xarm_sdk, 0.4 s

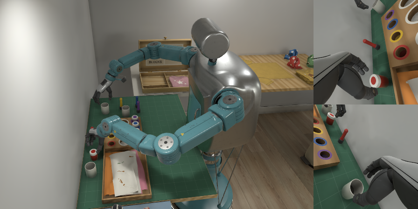R 619 -281 855, 0 0 -100, 88 47 0, 60, tips 15 9 124, 21 85 125, 4 85 125. L 660 91 839, 25 17 -95, -57 82 0, 50, tips 15 -15 124, 21 -79 125, 4 -79 125. Base. Camera 517 932 1696, -15 -80 -59, -99 15 4
right.set_servo_cartesian([619.3, -280.7, 855.4, 179.8, 0.1, 117.9])
right.set_gripper_position(535)
right.move_thumb(14.6, 9.4, 124.3)
right.move_index(21.3, 84.9, 125.5)
right.move_middle(3.9, 84.7, 125.4)
left.set_servo_cartesian([660.3, 90.8, 839.2, -179.9, 18.0, -145.2])
left.set_gripper_position(441)
left.move_thumb(15.2, -14.5, 124.4)
left.move_index(21.0, -79.3, 125.3)
left.move_middle(3.6, -79.3, 125.1)
base.move(0.0, 0.0, 0.0)

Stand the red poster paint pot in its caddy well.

right.set_servo_cartesian([619.2, -280.6, 855.4, 179.8, 0.1, 118.0])
right.set_gripper_position(537)
right.move_thumb(14.7, 9.2, 124.3)
right.move_index(21.3, 85.1, 125.5)
right.move_middle(3.9, 84.9, 125.4)
left.set_servo_cartesian([666.0, 90.9, 809.0, -179.9, 18.1, -145.1])
left.set_gripper_position(443)
left.move_thumb(14.9, -15.2, 124.4)
left.move_index(20.7, -79.8, 125.3)
left.move_middle(3.7, -79.4, 125.1)
base.move(0.1, -0.2, 0.0)
